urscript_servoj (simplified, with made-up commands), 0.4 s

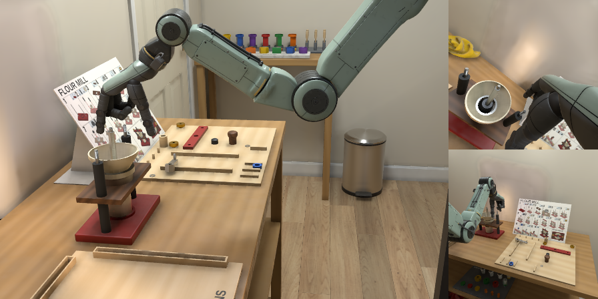R joints -50 31 94 -6 -87 7, 521 510 202, 3 0 -100, 76 65 2, 71, tips 19 -5 150, 23 118 151, 7 52 103, -14 48 80. Torso joints 741. Base. Camera -524 1048 582, 73 -58 -36, -63 -77 -3
servoj([-0.8649, 0.5401, 1.6336, -0.1108, -1.5111, 0.1169])
rq_move(98)
set_thumb([0.019, -0.005, 0.150])
set_index([0.023, 0.118, 0.151])
set_middle([0.007, 0.052, 0.103])
set_ring([-0.014, 0.048, 0.080])
set_torso([0.741])
set_base([0.000, 0.000, 0.0000])

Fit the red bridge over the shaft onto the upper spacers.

rq_move(73)
set_thumb([0.020, -0.013, 0.148])
set_index([0.019, 0.126, 0.149])
set_middle([0.007, 0.052, 0.091])
set_ring([-0.014, 0.048, 0.079])
set_base([0.000, 0.000, -0.0003])
